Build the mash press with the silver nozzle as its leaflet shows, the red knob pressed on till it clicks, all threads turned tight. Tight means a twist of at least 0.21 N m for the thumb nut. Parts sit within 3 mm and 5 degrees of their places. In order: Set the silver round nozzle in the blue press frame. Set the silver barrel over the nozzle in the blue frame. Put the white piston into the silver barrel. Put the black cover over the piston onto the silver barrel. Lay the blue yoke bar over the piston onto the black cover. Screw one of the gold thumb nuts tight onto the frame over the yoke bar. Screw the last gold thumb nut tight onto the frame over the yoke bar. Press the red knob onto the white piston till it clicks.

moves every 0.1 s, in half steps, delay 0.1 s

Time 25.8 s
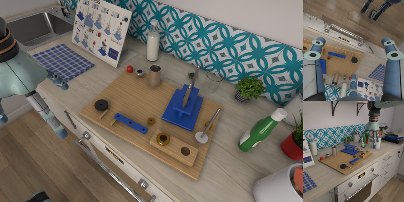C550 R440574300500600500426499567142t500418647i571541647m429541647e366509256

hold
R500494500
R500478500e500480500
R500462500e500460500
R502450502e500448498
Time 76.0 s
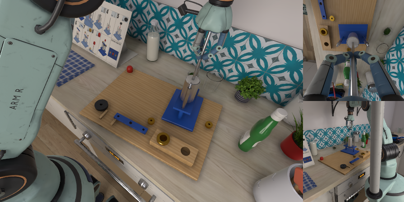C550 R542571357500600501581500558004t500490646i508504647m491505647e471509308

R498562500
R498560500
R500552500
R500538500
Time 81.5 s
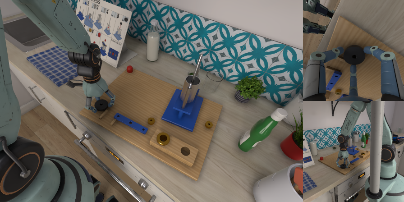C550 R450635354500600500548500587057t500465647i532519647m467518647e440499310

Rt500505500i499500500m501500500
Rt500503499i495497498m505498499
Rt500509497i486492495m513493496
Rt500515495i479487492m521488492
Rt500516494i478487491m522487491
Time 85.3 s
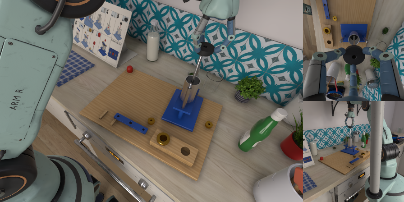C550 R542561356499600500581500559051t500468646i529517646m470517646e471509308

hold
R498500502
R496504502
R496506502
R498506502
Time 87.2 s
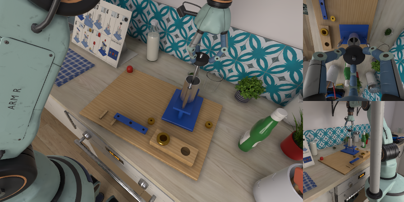C550 R541572357499600500581501559051t500468646i529517646m470517646e470509307

R500564500
R500558500
R500550500
R498536500
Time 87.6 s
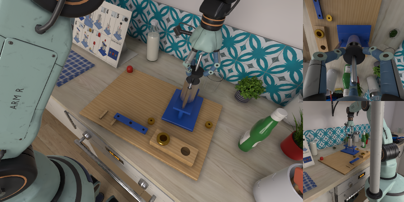C550 R541585357499600500581500559051t500468646i529517646m470517646e471510308

R498522500
hold
R500502500
hold
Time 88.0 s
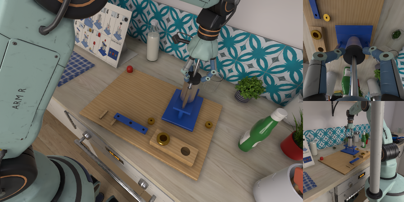C550 R541591357499600500581500559051t500468646i529517646m470517646e472510309

hold
Rt500512497i482490494m519491494
Rt500498502i496498501m506499501
Rt500474506i515509505m486509505
Rt500459503i535520502m466520502
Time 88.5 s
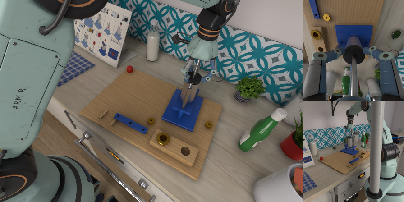C550 R541591357500600500581500559060t500461650i532519649m467519649e472510309

Rt500458497i539522498m464520499
Rm474515495
Rt500491497m488507496
Rt500497499
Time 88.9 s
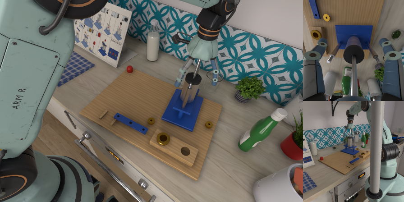C550 R541591357500600500581500559141t500421647i569540648m433539648e472510309

hold
Rt500497499
Rt500498500
R500488500t500512500i490494500m510494500
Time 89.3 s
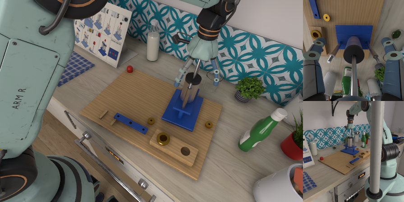C550 R541591357500600500581500559142t500418647i571541647m430541647e472510309

R500466500
R489448489500498500500t500510499i491495499m509495499
R472442472500492500500t500506499i492496499m508495499
R451456454502488502500t500506500i491495500m509495500
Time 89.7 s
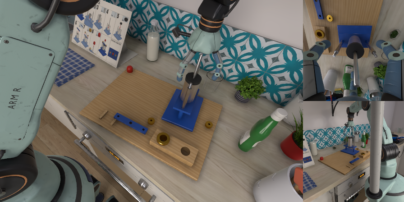C550 R539583355500600500580500560121t500431647i559534647m441534647e470509307

R436494443502484504500t500506500i490494500m510494500
R426520438502480504500t500506500i490494500m510494500
R422530440502478504500t500507500i490494500m510494500
R418530448500478504500t500508500i490494500m510494500
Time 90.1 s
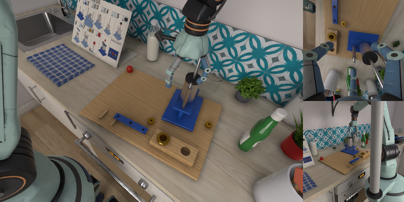C550 R525583343498600502572500570098t500439647i547527647m453527647e458499298

R413532456500480504500t500508500i490494497m510494496
R410534467502480502500t500508500i490494492m510494492
R407534481502480502500t500509500i490494489m511494488
R408538491502480504500t500510498i496498494m504498494
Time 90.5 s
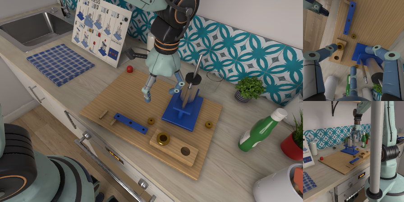C550 R506590335496600503560500580070t500449647i534519642m466519641e444493289

R414548500502478504500t500512493i496498494m503498495
R426564503502480504500t500512489
R448580504502486504500t500509493i498499499m502499499
R468592504502490502500t500504500i495497497m505497497
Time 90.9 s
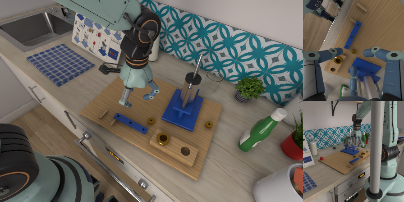C550 R487605335493600503546500589051t500466637i529517634m471516634e438492287

R486598501t500500501i500500499m500500499
R494600500t500501497i501500500m499500500
R498596500t500500496i502501501m498501501
R500580500t500501497
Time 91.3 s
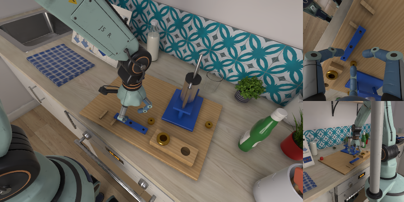C550 R485624335493600503544500590049t500467636i528516634m472516633e446495294

R500556500t500500499
R498532498t500500499
R498512498
R500502500
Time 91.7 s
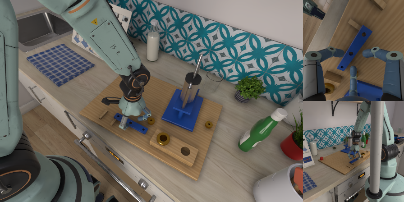C550 R485635335493600503544500590049t500467634i528516634m472516634e454499302

hold
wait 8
R500502500
R500506500
R500510500
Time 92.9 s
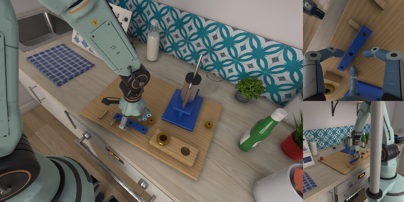C550 R485635335493600504544500590049t500467634i528516634m472516634e454499302

R500510502
R500510502
R500510500
R500508498
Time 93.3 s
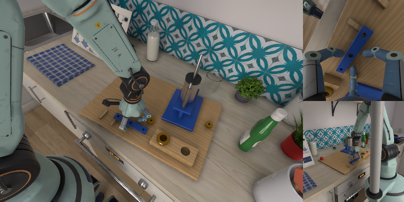C550 R485637335493600504544500590049t500467634i528516634m472516634e456500303

R500508500
R500510500
R502510500
R502510500
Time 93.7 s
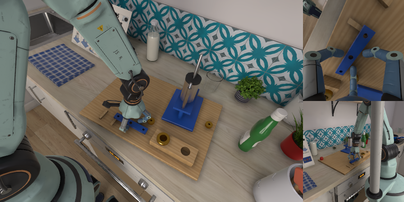C550 R485639335493600504544500590049t500467634i528516634m472516634e457502305

R500510500
R498508500
hold
hold
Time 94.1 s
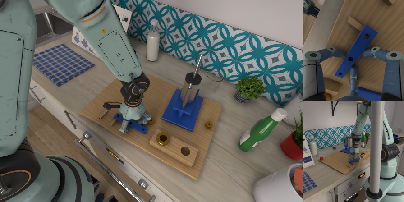C550 R485641335493600504544500590049t500467634i528516634m472516634e458502306

hold
Rt500512499i490495499m510495499
hold
Ri494497499m506497499
Rt500503499
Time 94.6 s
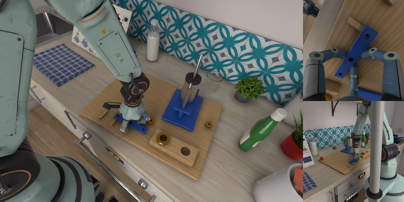C550 R485641335493600504544500590035t500475634i522513634m478513634e458502306

Rt500505497i497496497m503497497
Rt500507496i495495496m505495496
hold
Rt500506497i495496497m505496497
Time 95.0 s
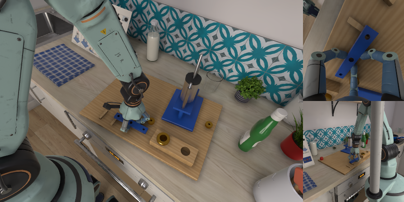C550 R485641335493600504544500590032t500476634i520513632m480513632e458502306

hold
hold
hold
Ri498495498m502495498
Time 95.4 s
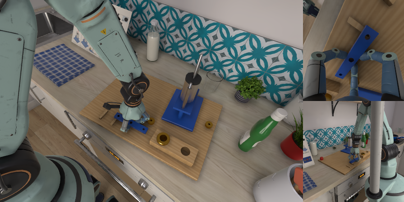C550 R485641335493600504544500590030t500476634i518513632m482513631e458502306

hold
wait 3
R506474502500508502500
R516448505500518502500
R533426510498534500500
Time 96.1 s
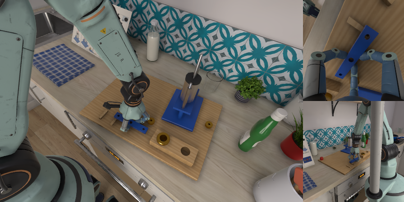C550 R486639335493600504546500589030t500475634i518513631m482513631e457502305

R547414517496548500500
R555406520496556502500
R559406520498556502500
R557408520496554500500
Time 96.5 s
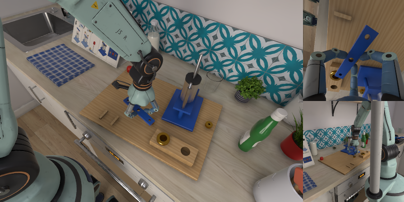C550 R495621338494600504573502569030t500475634i518513631m482513631e451497298

R557406520496556500500
R557406522496556500500
R557406522496556498500
R557406520496558498500
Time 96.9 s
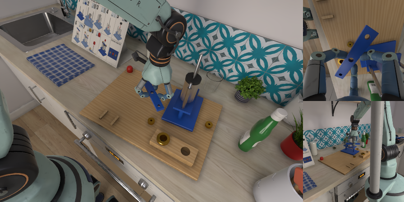C550 R507600343495600504594503534030t500475634i518513631m482513631e450496295

R557408520496556498500
R557408522496556498500
R557408522496556498500
R563414523496554498500
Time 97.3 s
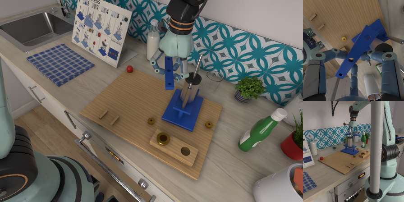C550 R519580347498600503600502491030t500475634i518513631m482513631e452497296

R570424525496546498500
R582452530498528498500
R588482531
R565510523
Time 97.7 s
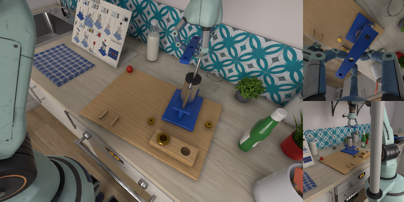C550 R534563352500600501592500460030t500475634i518513631m482513631e464503303

R535526513500500500500
R512520505
hold
hold
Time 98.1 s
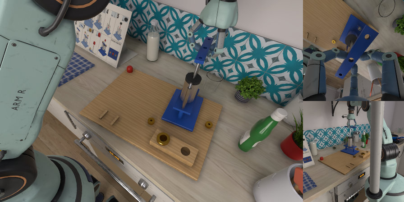C550 R544566356499600500591501459030t500475634i518513631m482513631e472510308

hold
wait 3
R500502500
R498506500504498502500
R496508502504498504500
